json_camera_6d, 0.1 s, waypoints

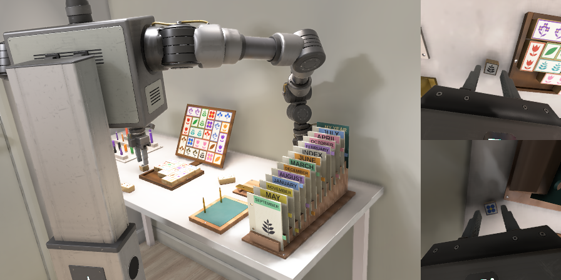R 377 94 1400, 29 92 26, -33 35 -88, 44. L -297 90 1656, 11 94 33, 64 19 -74, 44. Base. Camera 1452, -11 -94 -33
{"right": {"position": [0.377, 0.094, 1.400], "rotation": [0.897, -0.171, -0.407, -0.331, 0.352, -0.876], "gripper": 0.044}, "left": {"position": [-0.297, 0.090, 1.656], "rotation": [0.760, -0.292, 0.581, 0.641, 0.192, -0.743], "gripper": 0.044}, "base": [0.000, 0.000, 0.000]}

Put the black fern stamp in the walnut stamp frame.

{"right": {"position": [0.376, 0.094, 1.400], "rotation": [0.897, -0.171, -0.407, -0.331, 0.352, -0.876], "gripper": 0.044}, "left": {"position": [-0.296, 0.107, 1.663], "rotation": [0.760, -0.294, 0.580, 0.641, 0.191, -0.743], "gripper": 0.044}, "base": [-0.001, 0.000, 0.000]}
